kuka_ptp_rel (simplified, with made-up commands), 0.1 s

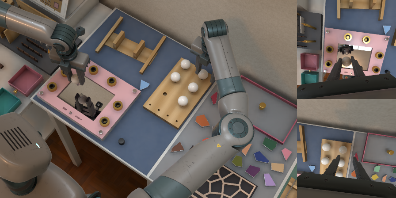R joints 86 22 -80 65 83 -96 46, 753 -174 884, -1 0 -100, -7 -100 0, 52. L joints 110 46 -115 124 95 -74 86, 498 228 879, 0 0 -100, 20 -98 0, 37. Torso joints 621. Base. Camera -43 -431 2226, 40 25 -88, 51 -86 -2

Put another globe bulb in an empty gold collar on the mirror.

R: PTP_REL {A1 0.03, A2 -1.31, A3 -0.06, A4 -2.44, A5 -0.24, A6 0.31, A7 -1.11}
L: PTP_REL {A1 0.51, A2 3.46, A3 -0.61, A4 1.43, A5 -0.50, A6 -0.88, A7 -0.66}
L: GRIP(33.2)
